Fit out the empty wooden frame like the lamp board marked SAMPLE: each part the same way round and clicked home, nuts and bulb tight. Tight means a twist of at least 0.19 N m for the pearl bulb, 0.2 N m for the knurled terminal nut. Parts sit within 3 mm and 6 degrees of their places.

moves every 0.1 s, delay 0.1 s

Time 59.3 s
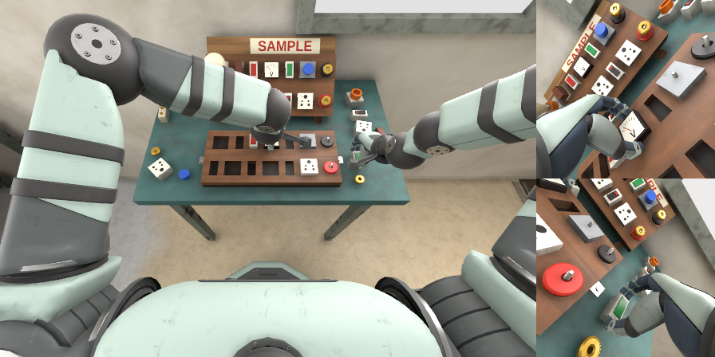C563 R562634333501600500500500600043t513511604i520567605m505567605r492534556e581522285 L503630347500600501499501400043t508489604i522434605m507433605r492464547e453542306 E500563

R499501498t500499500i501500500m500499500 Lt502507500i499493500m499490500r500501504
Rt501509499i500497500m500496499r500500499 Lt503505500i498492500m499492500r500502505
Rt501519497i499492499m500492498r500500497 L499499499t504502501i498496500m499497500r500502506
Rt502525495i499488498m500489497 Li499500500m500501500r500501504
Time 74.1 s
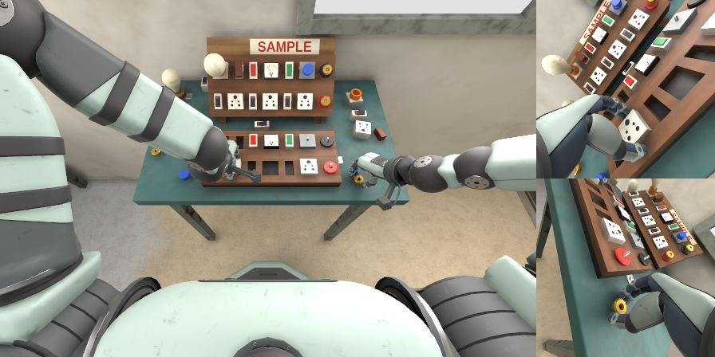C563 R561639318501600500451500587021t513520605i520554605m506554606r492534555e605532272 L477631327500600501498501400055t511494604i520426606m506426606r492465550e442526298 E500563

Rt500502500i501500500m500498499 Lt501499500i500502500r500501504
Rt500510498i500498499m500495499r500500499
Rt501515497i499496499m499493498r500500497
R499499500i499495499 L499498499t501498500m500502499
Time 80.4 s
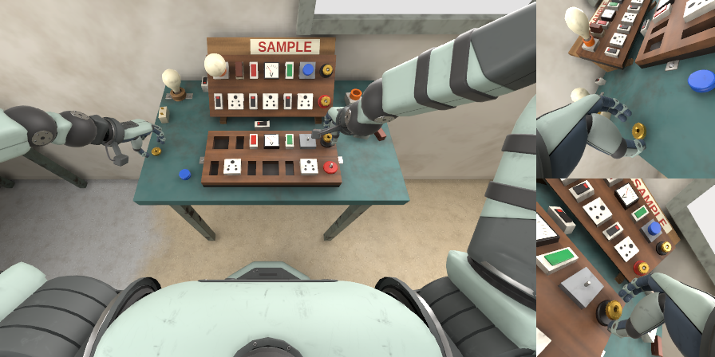C563 R543629348501600500500500600039t508511604i520562606m505563605r492534555e565522292 L419633344500600502449501414042t512488604i520433605m505433605r492466555e382548268 E500563

R492500509t503505500
R497499512t502506500
R502499513t501507500
R508500512t500509499
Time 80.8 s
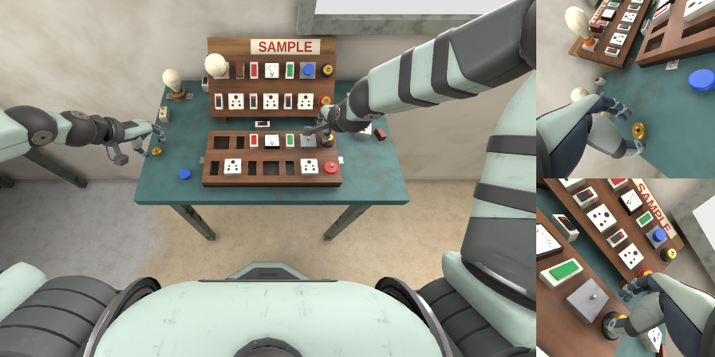C563 R539629351501600500500500600039t513510605i520562606m505563605r492534555e562523294 L419633344500600502449501414042t512488604i520433605m505433605r492466555e382548268 E500563

R515500508t498509499
R518500502t496507499
R518500494t493503499
R515501488t492498500
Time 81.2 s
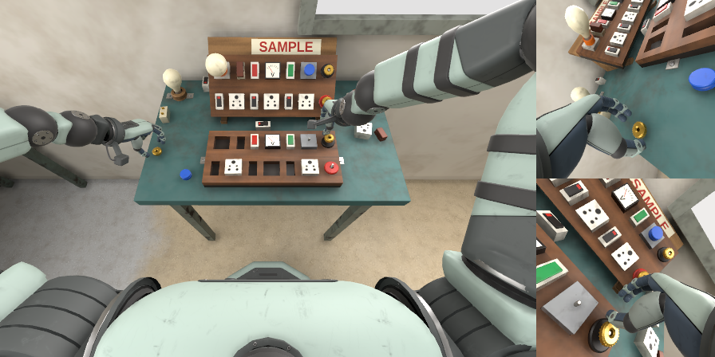C563 R542628355501600500501500600028t518522604i520562606m505563605r492534555e565524294 L419633344500600501449501414042t512488604i520433605m505433605r492466555e382548268 E500563

R508501484t493493501
R500501483t495489502
R493501485t498487502
R488501490t501488502
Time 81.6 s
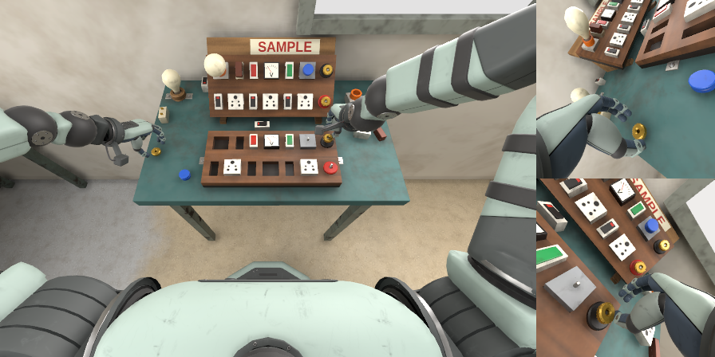C563 R545628350501600500501500600025t509524603i520562606m505563605r492534555e567522292 L419633344500600502449501414042t512488604i520433605m505433605r492466555e381548267 E500563

R485500497t504491501
R485499503t506495501
R490499508t506499500
R496500512t505503500
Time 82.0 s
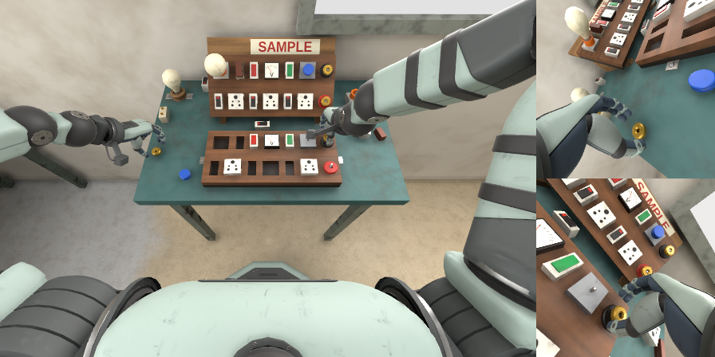C563 R539629350501600500500500600040t510509605i520562606m505563605r492534555e562522293 L419633344500600502449501414042t512488604i520433605m505433605r492466555e382548268 E500563

R504500512t503505500
R509499511t500507500
R514499506t498507500
R517500501t495507499e514503499
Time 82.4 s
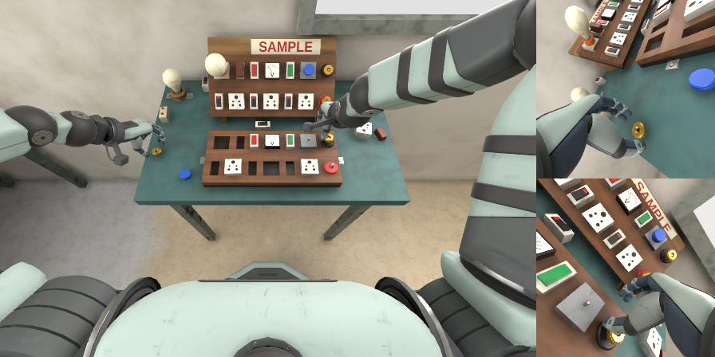C563 R540629354501600500500500600039t518511605i520562606m505563605r492534555e563524294 L419633344500600502449501414042t512488604i520433605m505433605r492466555e382548268 E500563

R518500495t491505499
R516501488
R510502483t489495501
R502502481t491490501
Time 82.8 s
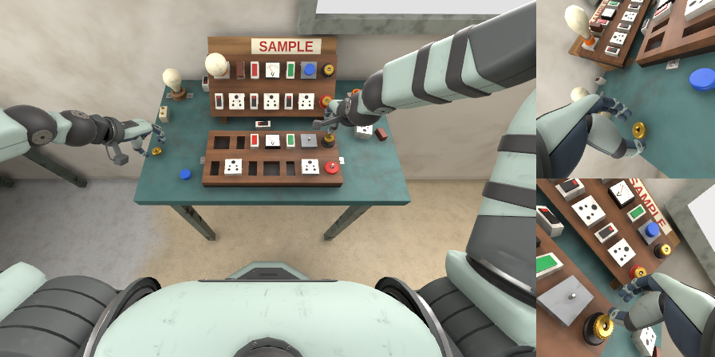C563 R545628353501600501501499600023t516526603i520562606m505563605r492534555e567523292 L419633344500600501449501414042t512488604i520433605m505433605r492466555e382547267 E500563

R493502484t495487502
R487501489t499488501
R485500497t503491501
R486500503t505495501
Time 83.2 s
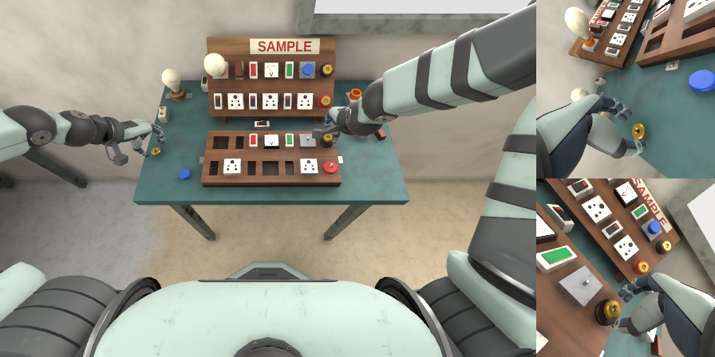C563 R543629348501600500501500600034t505516604i520562606m505563605r492534555e566522292 L419633344500600502449501414042t512488604i520433605m505433605r492466555e381548268 E500563

R491500509t506499501
R496500512t505502500
R502499513t504506500
R508499511t503509500
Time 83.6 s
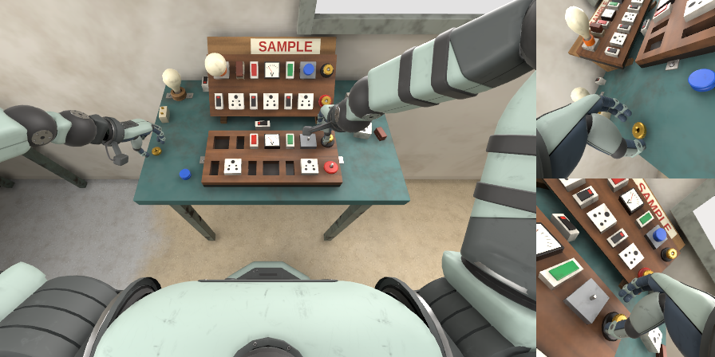C563 R539629351501600500500500600043t511506605i520562606m505563605r492534555e562523294 L419633344500600502449501414042t512488604i520433605m505433605r492466555e382548268 E500563

R514499507t500511500
R518500502t497511499
R519500496t493510499
R518501489
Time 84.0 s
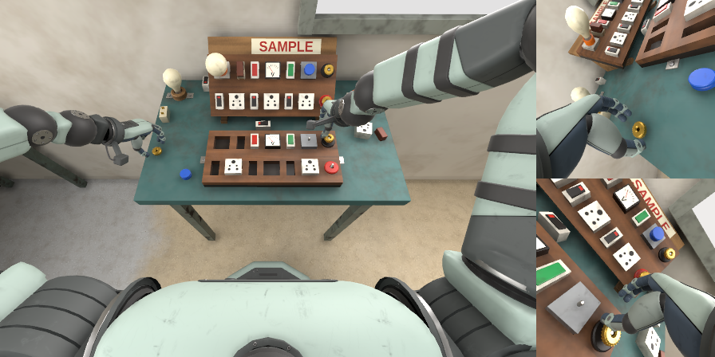C563 R542628355501600500501500600034t522516605i520562606m505563605r492534555e565524294 L419633344500600502449501414042t512488604i520433605m505433605r492466555e382547268 E500563

R511502483t488498500
R503502481t488491501
R494502483t492486502
R487501488t497484503
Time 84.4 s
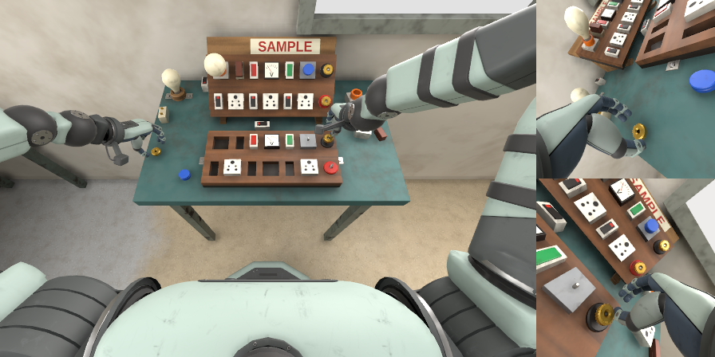C563 R545628350501600501501499600021t510529602i520562606m505563605r492534555e567522291 L419633344500600502449501414042t512488604i520433605m505433605r492466555e381547267 E500563

R485501496t501487502
R485500503t505491501
R489500509t508497501
R496500512t507501501
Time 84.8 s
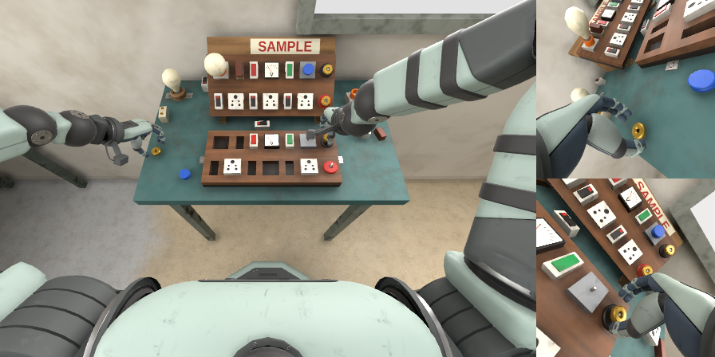C563 R540629349501600500500500600040t506510604i520562606m505563605r492534555e563522293 L419633344500600502449501414042t512488604i520433605m505433605r492466555e382548268 E500563

R503500513t506505500
R509499511t504508500
R514499507t501510500
R518500501t497511500
